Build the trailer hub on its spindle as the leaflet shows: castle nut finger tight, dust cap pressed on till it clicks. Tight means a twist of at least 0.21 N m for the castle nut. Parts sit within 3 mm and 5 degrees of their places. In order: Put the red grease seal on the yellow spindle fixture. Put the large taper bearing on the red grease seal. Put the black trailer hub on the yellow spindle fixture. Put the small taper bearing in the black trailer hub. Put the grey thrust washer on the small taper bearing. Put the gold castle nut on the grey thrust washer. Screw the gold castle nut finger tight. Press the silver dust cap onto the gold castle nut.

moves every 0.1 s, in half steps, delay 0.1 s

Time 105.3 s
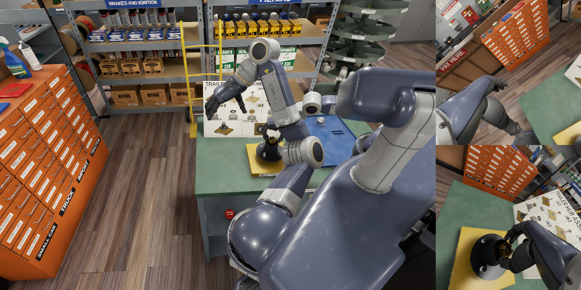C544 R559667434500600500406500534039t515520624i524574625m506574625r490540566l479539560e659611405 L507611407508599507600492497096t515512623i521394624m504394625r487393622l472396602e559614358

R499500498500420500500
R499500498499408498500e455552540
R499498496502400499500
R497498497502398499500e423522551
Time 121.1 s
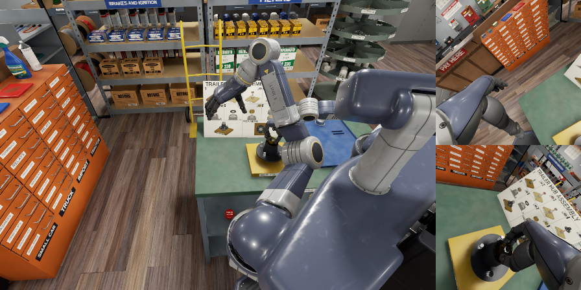C544 R559668434499600499448500585023t516526624i523563625m506564625r490543556l478542551e651614412 L507610407508599507600492498096t515512623i521394624m504394625r487393622l472396602e559614358

R503500495501602496500e391476561
R501500496499604496500e384474552
R503500495499604496500e383456536
R502500493499604496500e389430518
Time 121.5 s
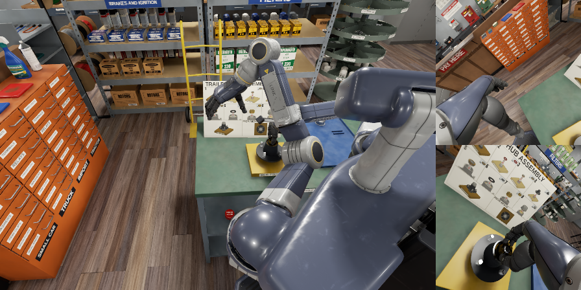C544 R559668435499600500513501599023t516526624i524563625m506564625r490543556l478542551e633610421 L507611407508599507600492497096t515512623i521394624m504394625r487393622l472396602e559614358

R502500493499604498500e399432504
R500500494499602498500t499517495m500489496e412454498
R500498494499592498500t499509498i499495498m500494498e430474497
R500498492498574499500t501500500i500501500m499500500e451488497
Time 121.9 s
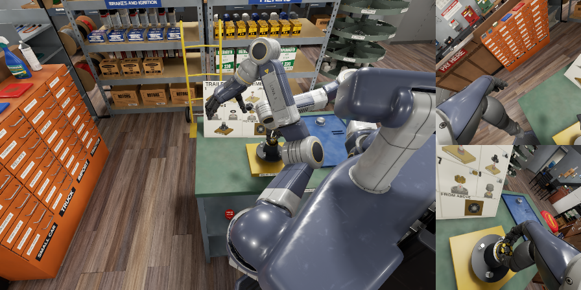C544 R559668435499600501580500560023t516526624i524563625m506564625r490543556l478542551e612597423 L507611407508599507600493497096t515512623i521394624m504394625r487393622l472396602e559614358

R498498492498540499500t500499500i500502500m500501500
R498500492500500500500t500497500i500503500m500502500
R498500494500466500500t500496500i500503500m500503500e515504502
R499498496500440500500t499494500i500508500m500507500r500499502l500499501e530514504
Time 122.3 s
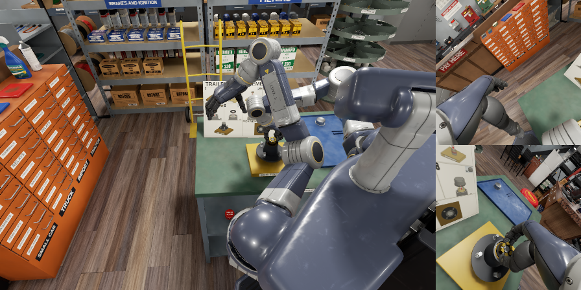C544 R559668434500600501593500536029t517523624i524567625m506567625r490543556l478542551e608596423 L507611407508599507600493497096t515512623i521394624m504394625r487393622l472396602e559614358

R499500496500420500500t499497500i499508500m500507500r500497503l501497503e547526505
R499500498500406500500i500505500m500504500r500498506l500499504e570534503
R501498498500400500500i500501500r500499504l500499503e586538496
R501498498500398500500l500501504e600542486
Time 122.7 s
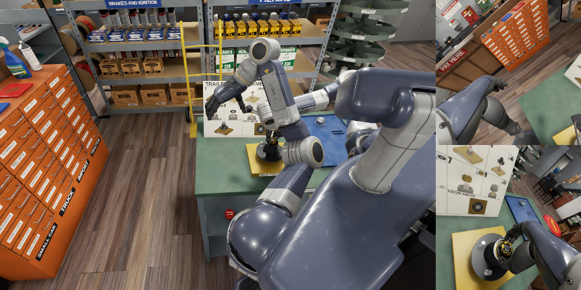C544 R559668434500600500561500579040t516519624i523574626m506574625r490540559l478540554e617600423 L507611407508599507600492497096t515512623i521394624m504394625r487393622l472396602e559614358

R499498496502398499500r500500502l501499504
R499498496502398501500t499500500r500500502l501499504
R499498496500402500500r500500502
R499498498500408500500r500500502e591516447
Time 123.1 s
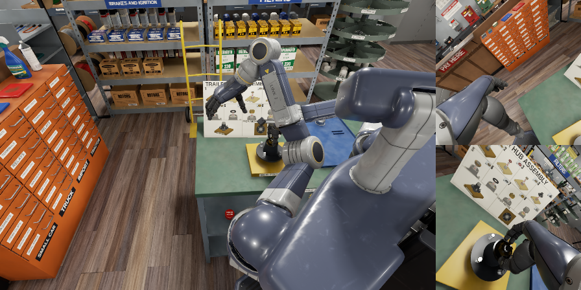C544 R559668434500600500486500599039t516519624i524574626m506574625r490540563l479539558e640607418 L507611407508599507600492497096t515512623i521394624m504394625r487393622l472396602e559614358

R501500498500414500500r500500502
R501500498499420502500r500500502
R499498498499426502500
R498498501501428502500
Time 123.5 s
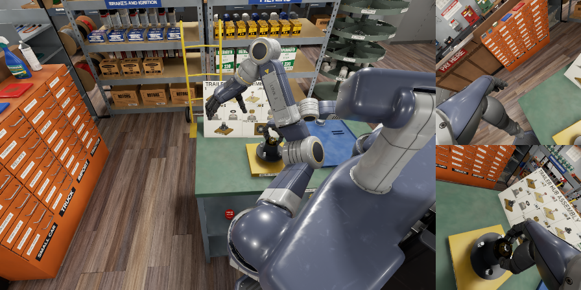C544 R560668434501600500428501569040t515519624i524574626m506574625r490540565l479539560e657611407 L507611407508599507600492497096t515512623i521394624m504394625r487393622l472396602e559614358

R498498499501428502500e505536496
R499498498500426500500e494532508 Le500500500
R499500498500420500500
R499500498500410500500e463550531
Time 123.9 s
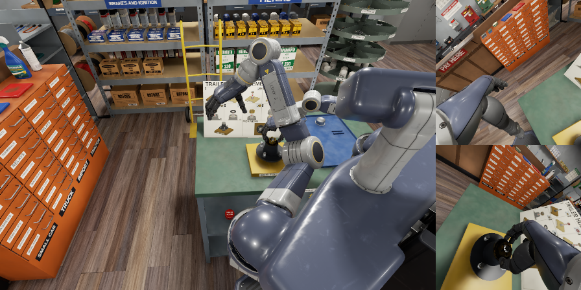C544 R559668434500600500402500520040t515519624i524574626m506574625r490540566l479539560e659618406 L507611407508599507600492498096t515512623i521394624m504394625r487393622l472396602e559614358

R499500498500402500500
R499498496500400500500e429518550
R499498496502398499500
R499498498502396499500e408494549
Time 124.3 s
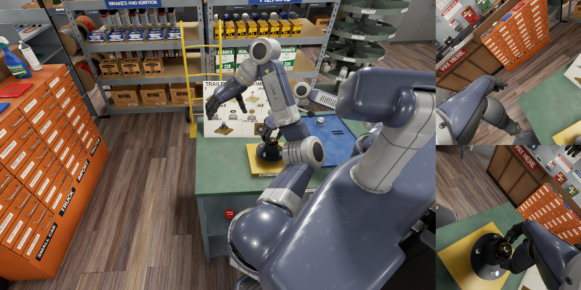C544 R559668434499600500418499442039t515519624i524574626m506574625r490540566l479539560e643626417 L507611407508599507600493497096t515512623i521394624m504394625r487393622l472396602e559614358

R499500496501406498500t500505500i500495500m500495500
R499498496501424498500
R501498498501448498500i500494500m500495500e451490516
Rt500504500i500494500m500495500
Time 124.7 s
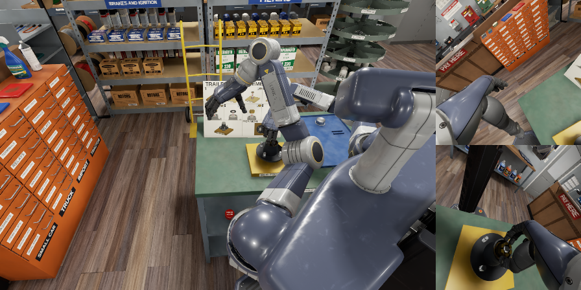C544 R559668434499600499466499406032t515523624i524570626m506570625r490540566l479539560e630625423 L507611407508599507600492497096t515512623i521394624m504394625r487393622l472396602e559614358

Rt500499500i500494500m500495500
R499500498500500500500i500499500m500495500
Rt500504499i500498499m500498499
Rt501512498i499494498m500495498r500500498l500501498
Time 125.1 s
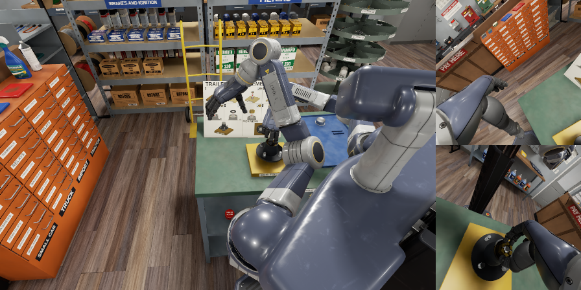C544 R560668434499600500475499403028t515523624i524566626m506565626r490540566l479539560e627624424 L507611407508599507600493497096t515512623i521394624m504394625r487393622l472396602e559614357

Rt501519495i498490497m500492496r500500497l501500497
R499498498502506499500t501514497i499492498m500493497r500500497l501500497
R499498496502518499500t501514497i499491498m500492497r500500497l501501497
R499500496500536500500t501516495i498490497m500491496r500500497l501500497e529500492
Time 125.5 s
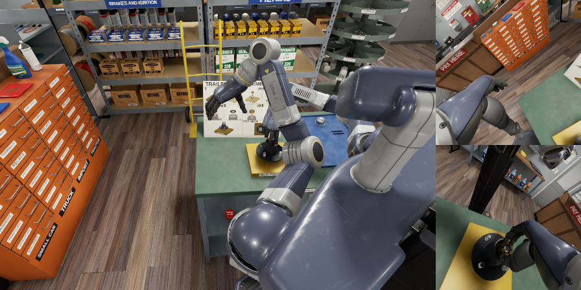C544 R560668434500600500473500404024t515526624i524565625m506565625r490540563l479539557e628624423 L507611407508599507600492497096t515512623i521394624m504394625r487393622l472396602e559614358

R499500498500558500500t501518495r500500497l500500498
R499498498500578500500m499491496r500500497l500500498
R499498498500592500500l500500498e580506460
R499498498500600500500r500501497l500501498
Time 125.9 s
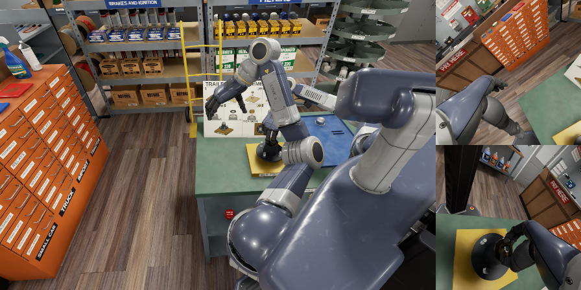C544 R559668434500600500436500423024t515526624i524565625m506565625r490540560l479539554e639626419 L507611407508599507600492497096t515512623i521394624m504394625r487393622l472396602e559614358

R499498498500602500500e575488451
R499498498501598502500
R499498498502590501500t502518495m500491497r499501499l500501499e549446461
R499498498502584499500e528418473
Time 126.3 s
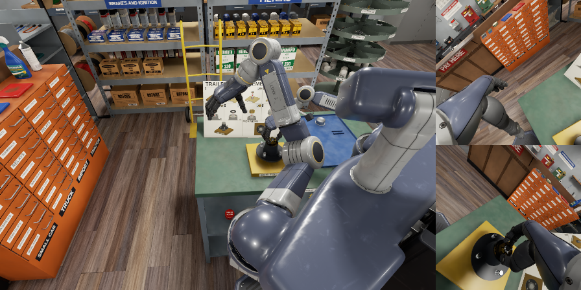C544 R559669434500600499401500489024t515526624i524565625m506565625r490541557l479540552e655623409 L507611407508599507600492497096t515512623i521394624m504394625r487393622l472396602e559614358

R499498498500578500500
R499498498501572502500r500502499
R501498498500570500500e488466503
R501500496499574498500e479520523
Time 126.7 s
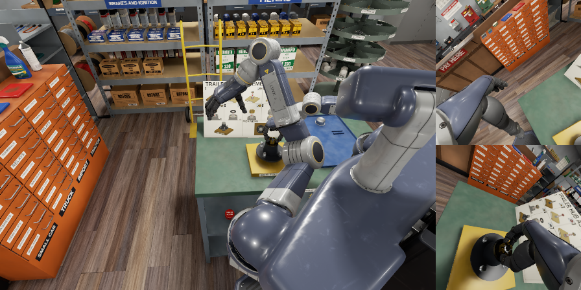C544 R559669434500600500415500553024t515526624i524565625m506565625r490543556l478541551e657605406 L507611407508599507600492497096t515512623i521394624m504394625r487393622l472396602e559614358

R499498498500580500500e465560539
R501498498500586500500e444544550
R501498498500596500500
R499498498499602498500e394478560
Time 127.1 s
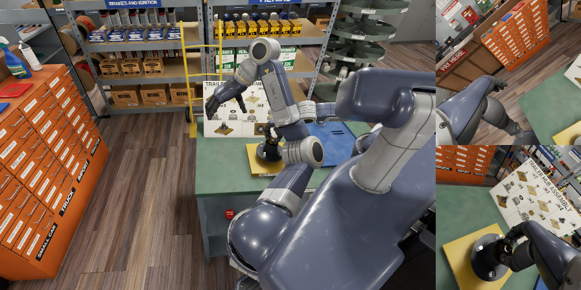C544 R559669434500600500454500589024t515527624i524565625m506565625r490543556l478541551e651613412 L507611407508599507600493498096t515512623i521394624m504394625r487393622l472396602e559614358

R499498498499604498500e384474552
R501498496499604498500e383456536
R501498496500604500500e393436518
R501498496500604500500e402438505
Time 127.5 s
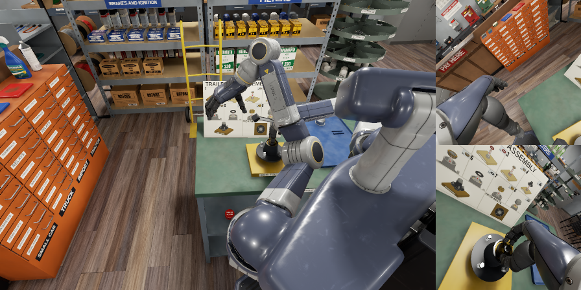C544 R559669434500600500540500592024t516526624i524565625m506565625r490543556l478541551e621603423 L507611407508599507600493497096t515512623i521394624m504394625r487393622l472396602e559614358

R501498496499602498500e414450498
R501498496499594498500t500510497i499494498m500495498e432468495
R501496496500576500500t500501500i500499500m500499500e455484496
R501496496500544500500t500499500i500501500m500501500
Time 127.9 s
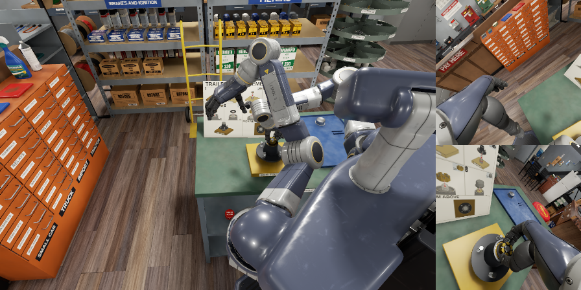C544 R559669435500600500591500541024t516526624i524565625m506565625r490543556l478541551e606595423 L507611407508599507600492497096t515512623i521394624m504394625r487393622l472396602e559614358

R498498494500504500500t500498500i500503500m500503500
R498500494500468500500t500497500i500504500m500504500
R499500496500440500500t500495500i500506500m500507500r500499502l500499502e535514505
R499500498500422500500i500506500r500498504l500499503e552530508
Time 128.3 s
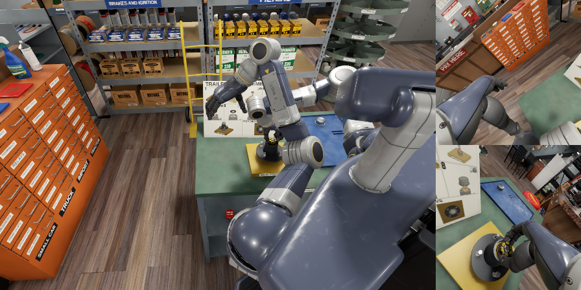C544 R559668434500600500589500546032t516523624i524569625m506569626r490543556l478541551e609596423 L507611407508599507600492497096t515512623i521394624m504394625r487393622l472396602e559614358

R499500498500408500500t500498500i500504500r500497505e568532503
R499498498501400502500r500499506l501499505e589542497
R499498498501398502500e601544488
R501498496500398500500r500500504l500500503e605538474
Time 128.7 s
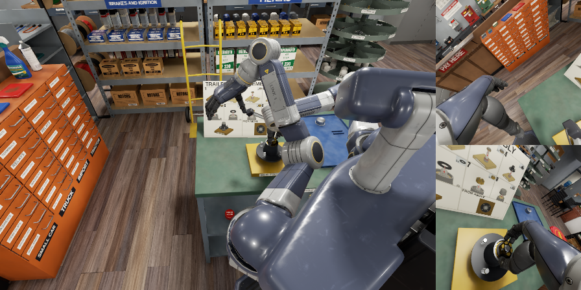C544 R559669434500600500546500589039t516520624i524574625m506574626r490540561l478540555e622602423 L507611407508599507600492497096t515512623i521394624m504394625r487393622l472396602e559614358

R501498496500398500500l500500502e616542460
R499498496501400502500t499500500
R499498496501406502500r500500501
R499500496501412502500l501500501
